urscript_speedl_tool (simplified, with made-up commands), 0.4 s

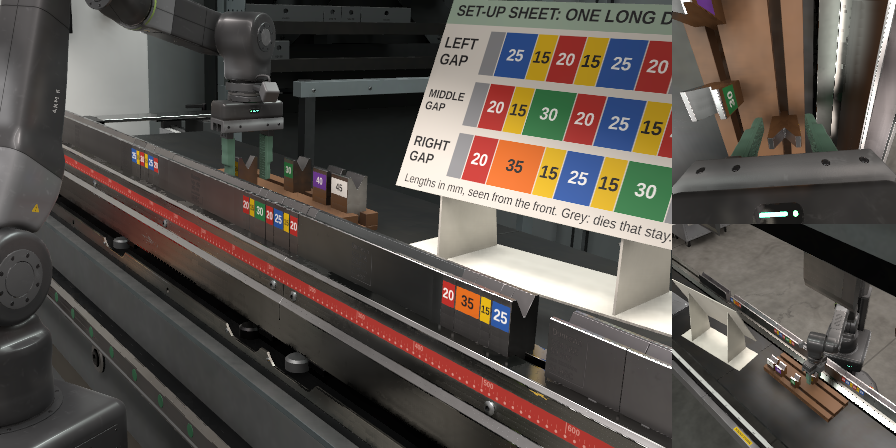R -139 283 1397, 0 100 0, -83 0 -56, 55. Base. Camera 339, 1 25 97, 100 -3 0

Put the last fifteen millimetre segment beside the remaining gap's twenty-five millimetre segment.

speedl(in_tool([-0.001, 0.002, 0.018, 0.00, 0.00, 0.00]), a=5)
rq_move(128)
set_base([0.000, 0.000, 0.000])
